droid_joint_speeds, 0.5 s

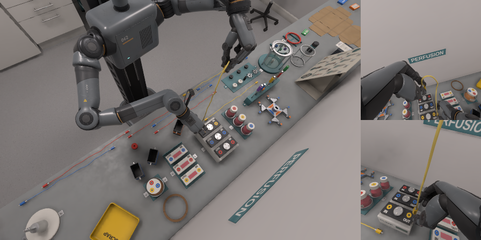R joints 49 50 -55 116 35 -67 90, 607 -38 991, 6 40 -91, 99 -15 1, 32, tips 17 22 124, 26 72 124, 6 71 125, -13 40 67. L joints 96 53 -43 97 82 -89 74, 588 17 1368, 1 -41 -91, -100 0 -1, 0, tips 17 -41 123, 25 -60 127, 6 -32 114, -14 -43 56. Torso joints 664. Base. Camera 730 -364 1780, -24 32 -92, 71 70 6

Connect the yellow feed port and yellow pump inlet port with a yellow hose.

[-0.01, -0.04, -0.02, -0.03, -0.05, -0.01, 0.04, 0.66, 0.000, 0.000, 0.000, 0.000, 0.000, 0.000, 0.000, 0.000, 0.000, 0.000, 0.000, 0.000, 0.00, 0.00, 0.00, 0.00, 0.00, 0.00, 0.00, 1.00, 0.000, 0.000, 0.000, 0.000, 0.000, 0.000, 0.000, 0.000, 0.000, 0.000, 0.000, 0.000, 0.000, 0.000, 0.000, 0.000]
